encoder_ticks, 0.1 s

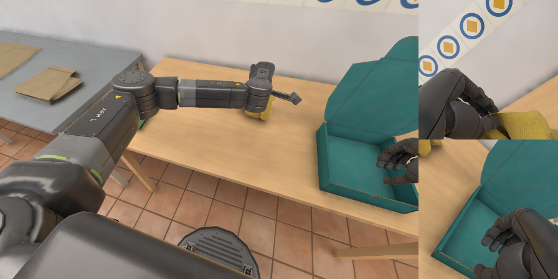R joints 114 86 -104 136 -112 71 -126, 377 -317 202, 0 0 -100, 100 0 0, 26, tips 15 26 124, 21 68 125, 4 67 126, -13 67 122, -28 70 109. L joints 83 17 -91 87 5 -70 90, 661 3 194, 62 0 -78, -78 0 -62, 0, tips 14 -39 125, 20 -54 126, 4 -51 126, -13 -47 122, -28 -49 109. Torso joints 283. Base. Head 18 51. Camera 87 22 565, 56 20 -80, 32 -95 -2
3348,3027,870,3598,768,2861,613,26,15,26,124,21,68,125,4,67,126,-13,67,122,-28,70,109,2995,2239,1009,3037,2103,1253,3070,0,14,-39,125,20,-54,126,4,-51,126,-13,-47,122,-28,-49,109,283,0,0,2048,2258,2627

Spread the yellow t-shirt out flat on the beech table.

3348,3027,870,3598,768,2861,613,26,15,26,124,21,68,125,4,68,126,-13,67,122,-28,69,109,2992,2241,1009,3044,2100,1248,3072,0,19,-73,108,19,-33,117,5,-41,120,-13,-47,122,-28,-49,109,283,0,0,2048,2258,2627
